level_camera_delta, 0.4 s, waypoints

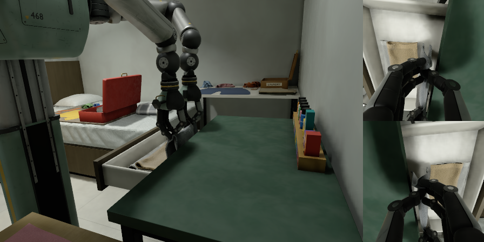R -41 235 747, 0 100 0, -92 0 40, 0, tips 0 -5 142, 23 2 144, 0 14 148, -23 2 144. L 25 237 899, -1 100 -1, 92 1 -40, 2, tips 0 6 143, 23 -4 144, 0 -13 148, -23 -5 145. Base. Camera 1121, -1 25 97, 100 5 0

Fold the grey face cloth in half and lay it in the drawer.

R499500498500500500499t500510495i500500500m500488496r500499499 L500499498500500500498t500491496i500501500m500512496r500502499 B500500500
